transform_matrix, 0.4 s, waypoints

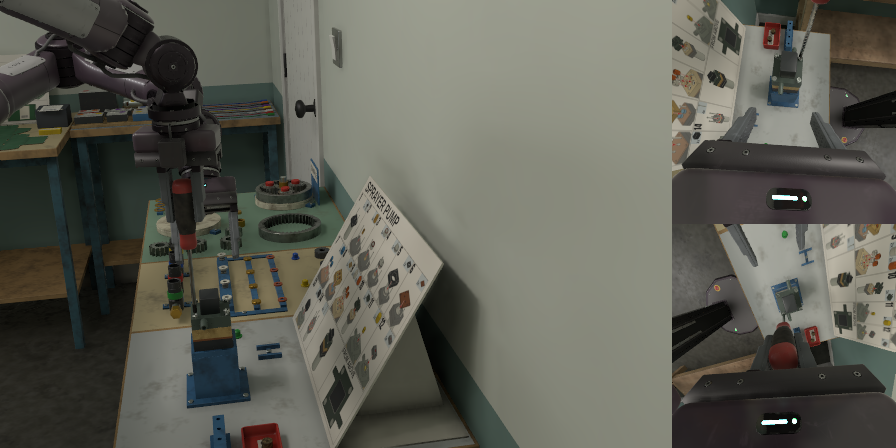R 440 38 300, 1 0 -100, 99 -14 1, 29. L 455 167 188, 4 -57 -82, -100 -7 0, 78. Base. Camera 548 -1034 646, 9 94 -33, 99 -11 -3
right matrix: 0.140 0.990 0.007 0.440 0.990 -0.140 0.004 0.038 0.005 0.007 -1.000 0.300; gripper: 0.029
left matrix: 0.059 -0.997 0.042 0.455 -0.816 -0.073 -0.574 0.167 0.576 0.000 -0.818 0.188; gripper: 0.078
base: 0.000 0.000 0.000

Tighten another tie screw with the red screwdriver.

right matrix: -0.716 0.698 0.001 0.440 0.698 0.716 0.006 0.039 0.004 0.005 -1.000 0.300; gripper: 0.000
left matrix: 0.060 -0.997 0.042 0.455 -0.816 -0.073 -0.574 0.167 0.575 0.000 -0.818 0.188
